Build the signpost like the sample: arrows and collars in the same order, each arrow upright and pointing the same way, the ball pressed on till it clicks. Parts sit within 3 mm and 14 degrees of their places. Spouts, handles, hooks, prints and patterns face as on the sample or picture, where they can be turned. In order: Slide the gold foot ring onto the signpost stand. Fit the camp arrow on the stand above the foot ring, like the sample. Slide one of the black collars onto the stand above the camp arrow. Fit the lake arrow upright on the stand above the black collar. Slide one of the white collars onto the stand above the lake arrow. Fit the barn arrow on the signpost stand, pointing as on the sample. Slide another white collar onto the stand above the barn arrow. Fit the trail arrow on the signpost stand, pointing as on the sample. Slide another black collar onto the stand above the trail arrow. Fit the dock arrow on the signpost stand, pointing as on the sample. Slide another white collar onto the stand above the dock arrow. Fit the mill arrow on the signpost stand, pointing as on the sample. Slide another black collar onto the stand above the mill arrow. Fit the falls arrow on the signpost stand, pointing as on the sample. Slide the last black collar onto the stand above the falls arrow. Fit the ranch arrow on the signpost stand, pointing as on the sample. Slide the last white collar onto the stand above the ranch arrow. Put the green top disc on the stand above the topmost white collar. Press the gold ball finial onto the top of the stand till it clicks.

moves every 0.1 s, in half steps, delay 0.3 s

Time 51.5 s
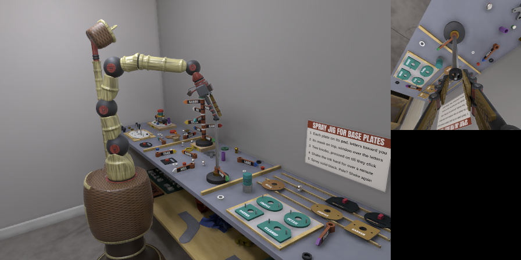C517 R523603634541591490524500597031e390533644

R498592499
R496592499
R496592499
R496592499
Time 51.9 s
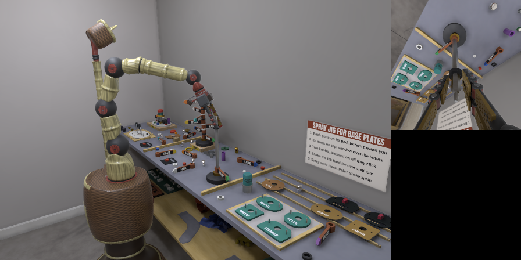C517 R523619634541591490524500597031e393535644

R498594499
R498594499
R497594501
R496588501
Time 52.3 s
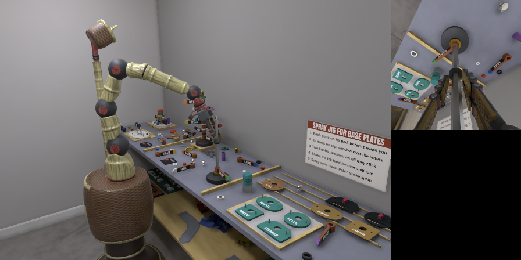C517 R523637634541591490524500597031e397536644

R496582499
R496568499
R498550499
R498530499
